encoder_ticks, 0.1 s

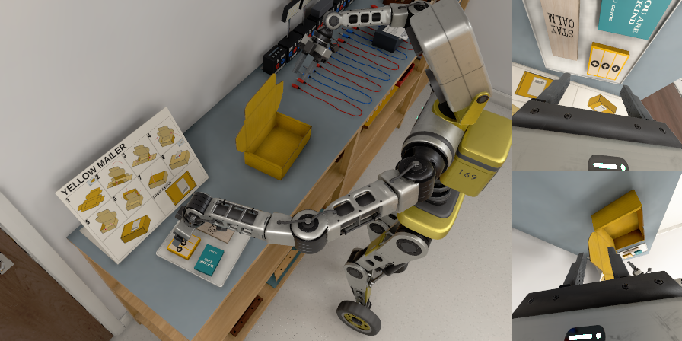R joints 97 46 -100 81 125 -56 -47, 558 -152 204, 19 61 -77, -95 32 2, 40. L joints 76 60 -82 52 89 -60 -4, 567 542 91, 38 3 -93, -9 100 -1, 92. Torso joints 468. Base. Camera 70 925 1184, 32 -50 -80, -85 -53 0
3152,2574,906,2968,3466,1411,1514,40,2910,2736,1117,2638,3062,1363,1997,92,468,0,0,2048

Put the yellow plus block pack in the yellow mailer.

3131,2527,940,2873,3519,1323,1372,40,2912,2713,1126,2570,3073,1357,1948,92,466,0,0,2048
